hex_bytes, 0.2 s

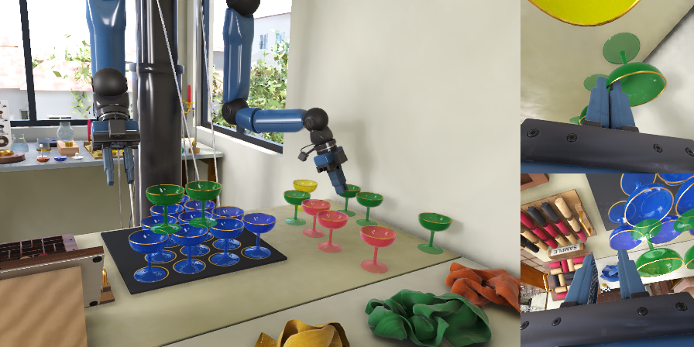R -284 228 837, 24 84 -49, 90 0 44, 28. L 263 332 1201, 41 90 -13, 67 -20 72, 6. Base. Camera 1070, 1 24 97, 100 -4 0

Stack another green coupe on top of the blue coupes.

800800800800800800B167CA81B784800800800FFF800800800
